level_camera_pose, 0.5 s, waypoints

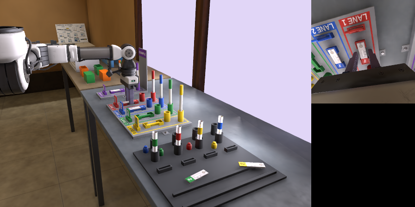R -124 406 1086, 0 100 0, -44 0 90, 31. Base. Camera 1239, 0 36 93, 100 1 0
R469602522500600500456500590031 B500500500

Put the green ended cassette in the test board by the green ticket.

R471592517
